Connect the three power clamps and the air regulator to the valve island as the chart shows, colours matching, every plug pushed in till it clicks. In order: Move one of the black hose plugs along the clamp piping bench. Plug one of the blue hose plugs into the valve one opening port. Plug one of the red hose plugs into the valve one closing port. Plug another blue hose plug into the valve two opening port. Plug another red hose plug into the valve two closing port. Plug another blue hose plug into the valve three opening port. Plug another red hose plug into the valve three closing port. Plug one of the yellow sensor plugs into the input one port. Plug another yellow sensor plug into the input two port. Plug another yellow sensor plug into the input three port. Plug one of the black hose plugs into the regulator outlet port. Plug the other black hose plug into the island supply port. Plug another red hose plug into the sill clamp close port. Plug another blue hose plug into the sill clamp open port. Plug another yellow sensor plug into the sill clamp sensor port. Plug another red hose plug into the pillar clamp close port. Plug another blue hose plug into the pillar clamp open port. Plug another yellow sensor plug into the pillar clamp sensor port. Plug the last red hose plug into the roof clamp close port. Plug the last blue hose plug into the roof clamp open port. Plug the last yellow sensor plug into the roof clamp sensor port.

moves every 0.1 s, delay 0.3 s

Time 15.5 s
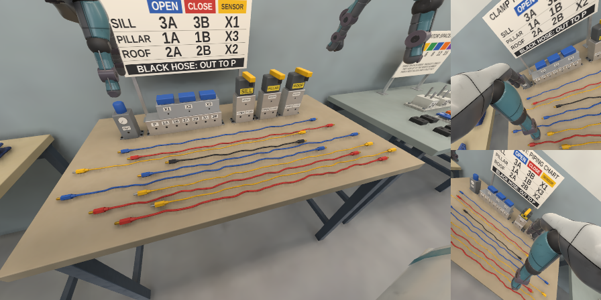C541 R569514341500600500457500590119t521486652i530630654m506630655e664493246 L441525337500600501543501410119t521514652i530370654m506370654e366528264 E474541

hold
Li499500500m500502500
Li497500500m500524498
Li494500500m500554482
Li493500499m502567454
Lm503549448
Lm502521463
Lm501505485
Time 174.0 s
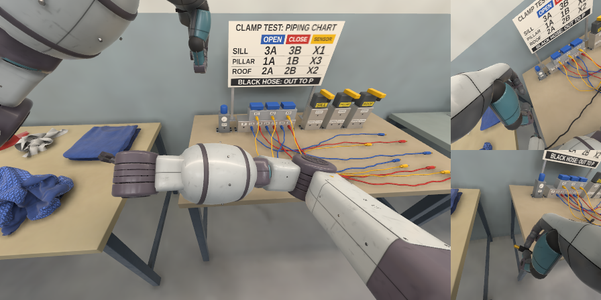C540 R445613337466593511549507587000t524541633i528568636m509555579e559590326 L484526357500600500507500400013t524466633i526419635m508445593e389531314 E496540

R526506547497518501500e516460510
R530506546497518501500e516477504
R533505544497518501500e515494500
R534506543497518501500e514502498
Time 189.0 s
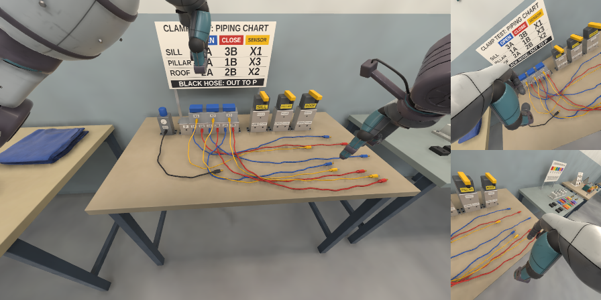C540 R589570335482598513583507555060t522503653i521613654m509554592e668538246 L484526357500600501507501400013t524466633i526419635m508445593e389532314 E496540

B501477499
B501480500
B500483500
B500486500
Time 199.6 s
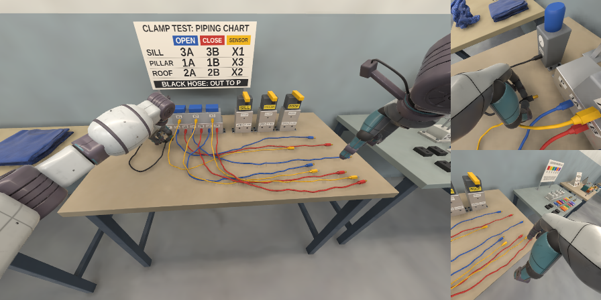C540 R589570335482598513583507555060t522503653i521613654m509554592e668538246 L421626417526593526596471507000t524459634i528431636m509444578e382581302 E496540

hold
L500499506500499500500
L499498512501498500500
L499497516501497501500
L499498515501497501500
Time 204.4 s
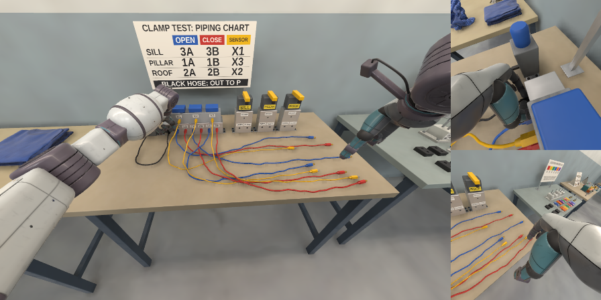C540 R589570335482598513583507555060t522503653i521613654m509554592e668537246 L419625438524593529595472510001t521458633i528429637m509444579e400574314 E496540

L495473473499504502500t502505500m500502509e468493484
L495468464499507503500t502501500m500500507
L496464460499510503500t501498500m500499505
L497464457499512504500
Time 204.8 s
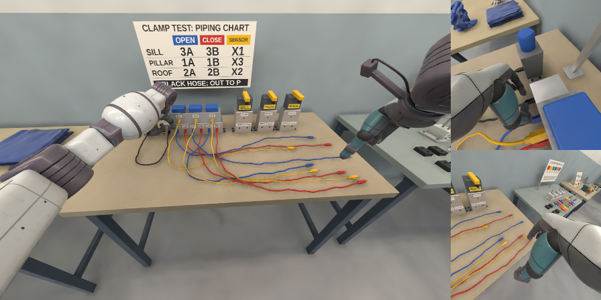C540 R589570335482598513583507555060t522503653i521613654m509554592e668537246 L418620434524593529596472509012t522466633i526420636m509445584e394573312 E496540

L498464457498513504500i500501500m500500502
L499465457498513504500e467486478
L499465458498514504500e469483478
L499464457498514505500e471483478
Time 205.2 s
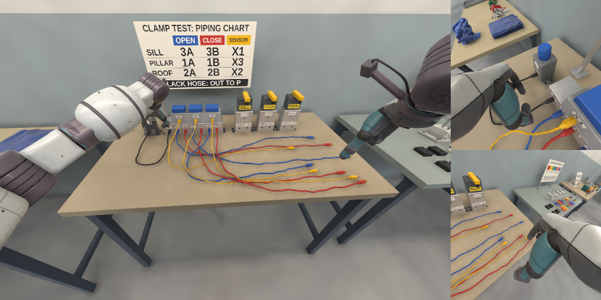C540 R589570335482598513583508556060t522503653i521613654m509554592e668538246 L416606418522594527597478497014t524466633i526418636m509445592e378571303 E496540

L499465456498514505500e473483478
L499467456498513505500e471474476
L499468455498513504500e469463473
L498472453498512504500e470464470
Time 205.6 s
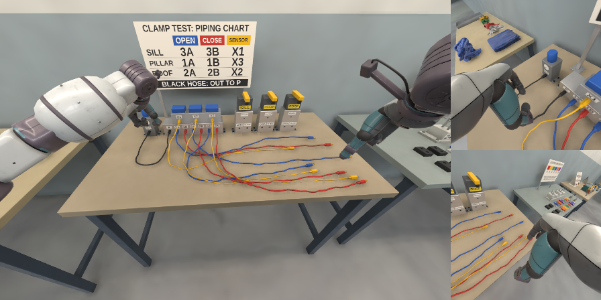C540 R589570335482598513583508556060t522503653i521613654m509554592e668538246 L416591401520596522597485479013t524465633i526419635m509446593e365565294 E496540

L498478452498510503500e474476470
L498486457498507502500
L498493466498505501500
L499497481
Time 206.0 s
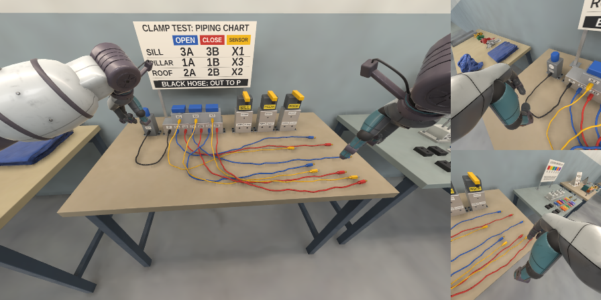C540 R589570335482598513583508555060t522503653i521613654m509554592e668538246 L415578382516597518592492462013t524465633i526419635m509446593e353553283 E496540

hold
L500501500
hold
hold
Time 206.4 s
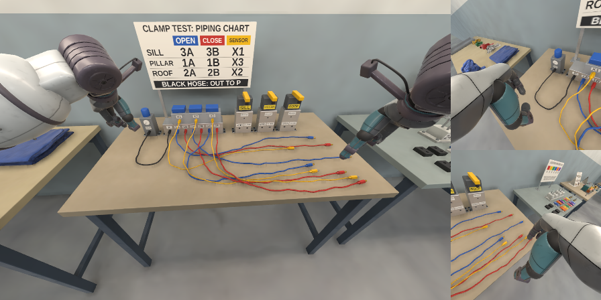C540 R589570335482598513583507555060t522503653i521613654m509554592e668538246 L414574368515598517589494456013t524465633i526419635m509446593e347550274 E496540

B500499500
B500496500
B500493500
B500490500
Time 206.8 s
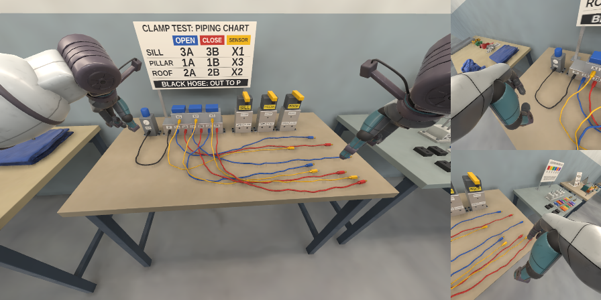C540 R589570335482598513583507555060t522503653i521613654m509554592e668538246 L414575367515598515589493456013t524465633i526419635m509446593e346550274 E496540

B500488500
B500485500
B500482500
B499479500
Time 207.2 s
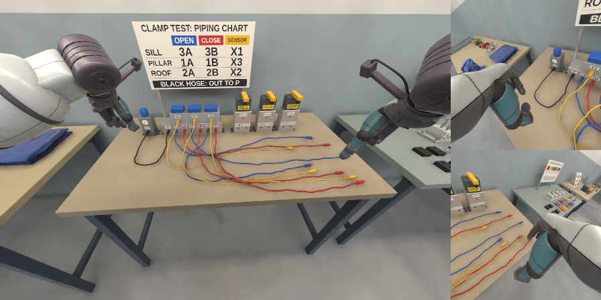C540 R589570335483598513583507555060t522503653i521613654m509554592e669537246 L414575368515598515589493456013t524465633i526419635m509446593e347550274 E496540

B499477500
B500474500
B500472500
B500470500
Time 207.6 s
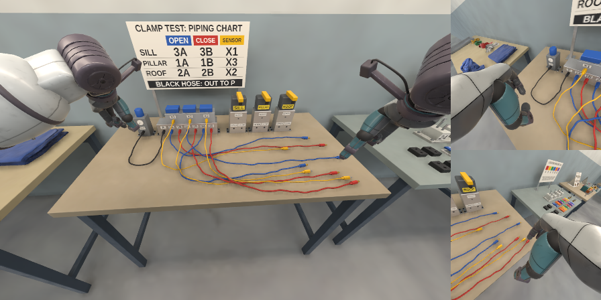C540 R590570335483598513583507555060t522503653i521613654m509554592e669537246 L414575367515598515589493456013t524465633i526419635m509446593e347550274 E496540

B499468500
B499466500
B499465500
B500463500
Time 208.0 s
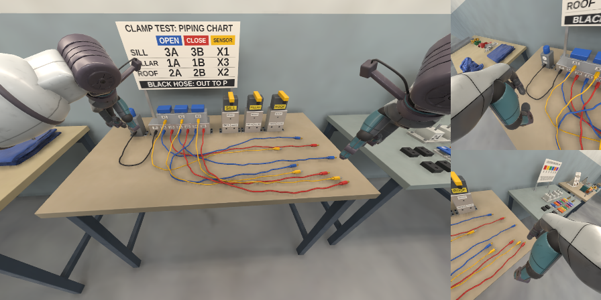C540 R589570335482598513583507555060t522503653i521613654m509554592e668538246 L414575367515598515589493456013t524465633i526419635m509446593e347550274 E496540

B500462500
B500460500
B499460500
B499459500
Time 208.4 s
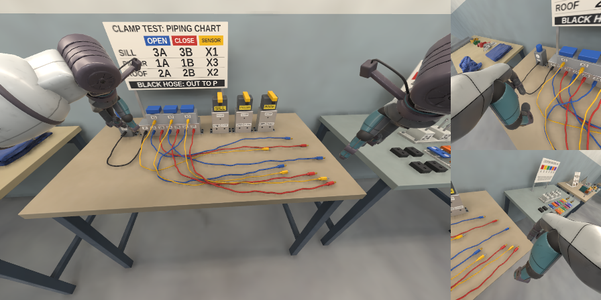C540 R589570335482598513583507555060t522503653i521613654m509554592e668538247 L414574368515598515589493456013t524465633i526419635m509446593e347550275 E496540

B499458500
B500458500
B500458500
B500458499
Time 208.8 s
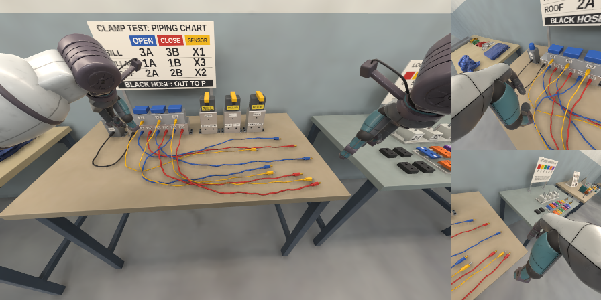C540 R589570335482598513583507555060t522503653i521613654m509554592e668538246 L414575367515598515589493456013t524465633i526419635m509446593e346550274 E496540

B499458500
B499459500
B499460500
B500460500
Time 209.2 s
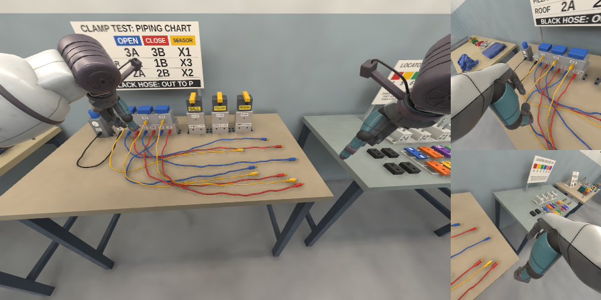C540 R589570335482598513583507555060t522503653i521613654m509554592e668537246 L414575367515598515589493456013t524465633i526419635m509446593e347550274 E496540

B500461500
B500463500
B499465500
B499466500
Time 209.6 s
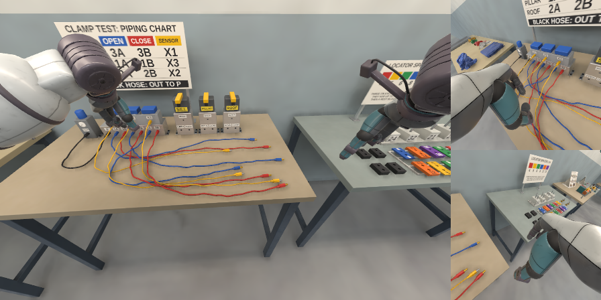C540 R589570335482598513583507555060t522503653i521613654m509554592e668538247 L414574368515598515589493456013t524465633i526419635m509446593e346550275 E496540

B499467500
B500469500
B500472500
B500474500
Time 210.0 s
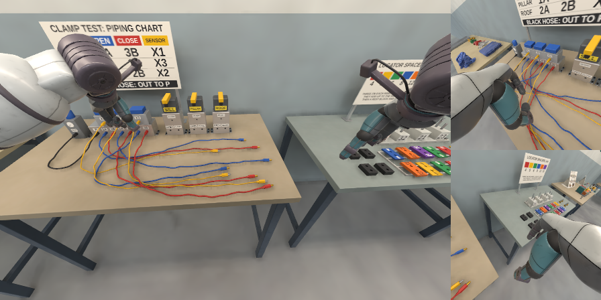C540 R589570335482598513583507555060t522503653i521613654m509554592e668538246 L414575368515598515589493456013t524465633i526419635m509446593e346550274 E496540

B500476500
B500479500
B499482500
B499484500
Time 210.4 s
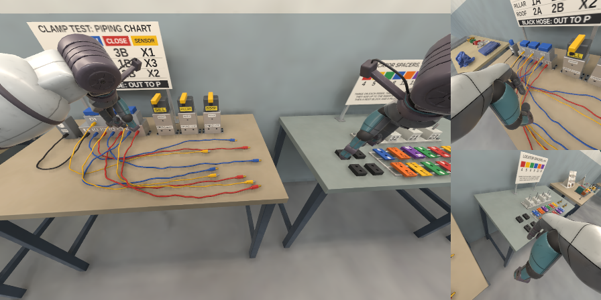C540 R589570335482598513583508555060t522503653i521613654m509554592e668537246 L414575367515598515589493456013t524465633i526419635m509446593e346550274 E496540

B500486500
B500489500
B500493500
B500496500
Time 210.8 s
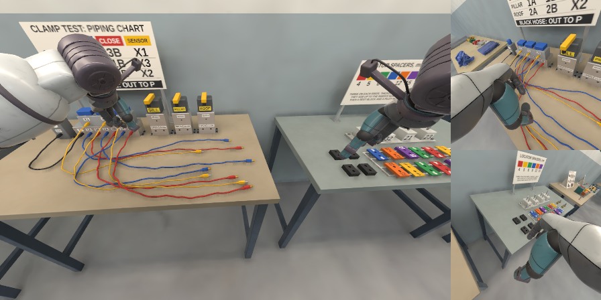C540 R589570335482598513583507555060t522503653i521613654m509554592e668538246 L414575368515598515589493456013t524465633i526419635m509446593e346550274 E496540

hold
hold
hold
hold
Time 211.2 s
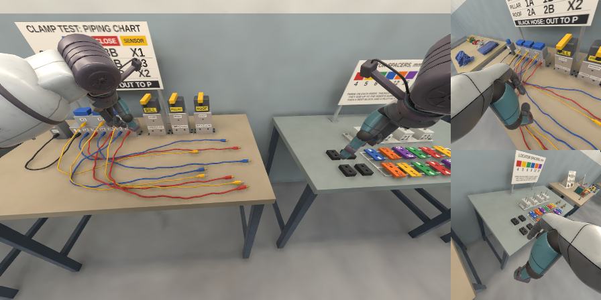C540 R589570335482598513583508555060t522503653i521613654m509554592e668538246 L414574367515598515589493456013t524465633i526419635m509446593e346550274 E496540

hold
L512506496500501500500e501493502
L524512492500502500500e503492506
L535518489501505500500e505499509
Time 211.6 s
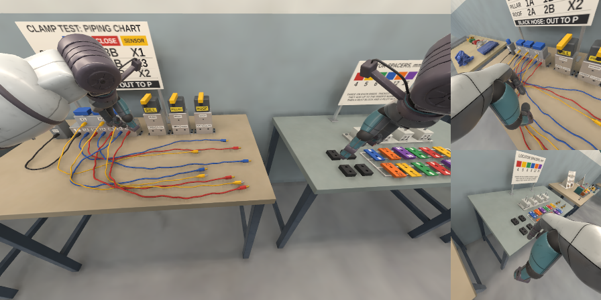C540 R589570335482598513583507555060t522503653i521613654m509554592e668538246 L414575368515598515589493456013t524465633i526419635m509446593e347550274 E496540

L540521488502508499500e506508509
L544522487502511499500
L544522487502512499500
L545524487502513499500
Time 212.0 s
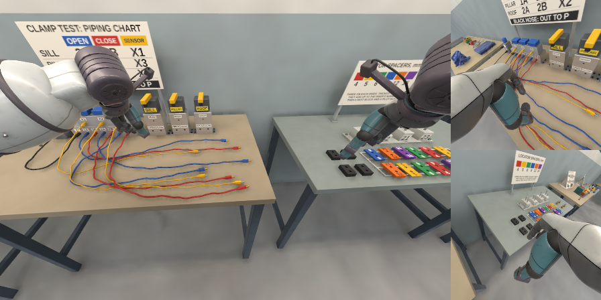C540 R589570335482598513583507555060t522503653i521613654m509554592e668537246 L425580364516597516587494451013t524465633i526419635m509446593e348548276 E496540

L545524487503514499500e510513511
L545523487503515498500e510511510
L545523487503515498500e511513511
L544524487503515498500e512514511
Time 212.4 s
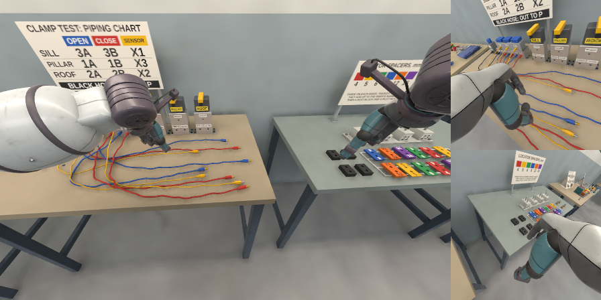C540 R589570335482598513583507555060t522503653i521613654m509554592e668537246 L443589359519597516577495436013t524465633i526419635m509446593e352554282 E496540

L545524487503515498500
L544523489503514498500
L545524489503514498500
L545524490503514499500
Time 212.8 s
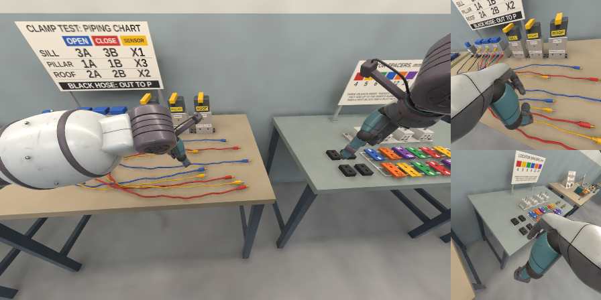C540 R589570335482598513583507555060t522503653i521613654m509554592e668538246 L462599354524596515562497421013t524465633i526419635m509446593e357559287 E496540

L545524490503514499500
L545525491503513498500
L544526493502512498500
L541524496502510499500
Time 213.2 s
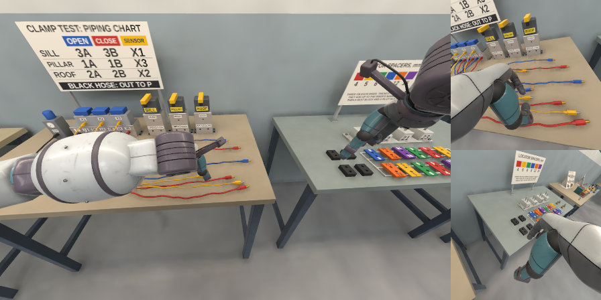C540 R589570335483598513583507555060t522503653i521613654m509554592e668538246 L481609349528595514545500410013t524465633i526419635m509446593e365567293 E496540

L537522498502508499500e522516512
L529518500502506499500e518511510
L520514501e514509507
L510508501500501499500e508506503
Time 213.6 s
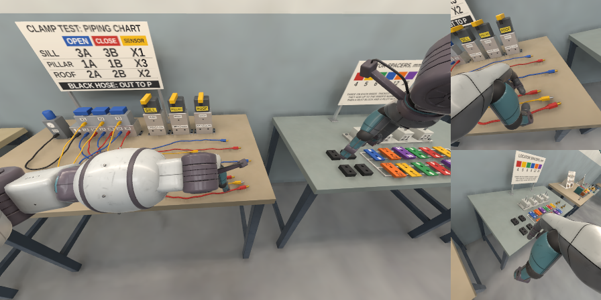C540 R589570335483598513583507555060t522503653i521613654m509554592e668538246 L499619346531594512530503405013t524465633i526419635m509446593e375577298 E496540

L504502501
L500500501
hold
hold
